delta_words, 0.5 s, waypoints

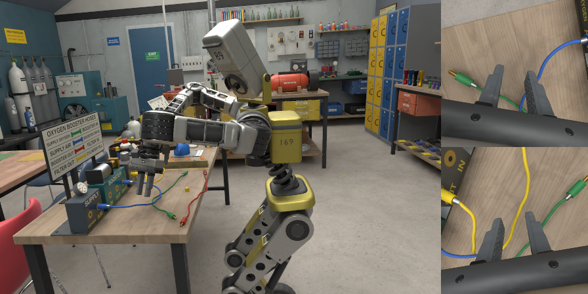R -290 418 1292, -21 93 31, 84 0 54, 30. L -298 423 985, -20 93 -32, -85 0 53, 30. Base. Camera 520, -2 27 96, 100 7 0

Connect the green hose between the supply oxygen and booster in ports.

R right 32 down 6 away 29 cw 28 L right 35 down 15 away 4 ccw 34 B500500500
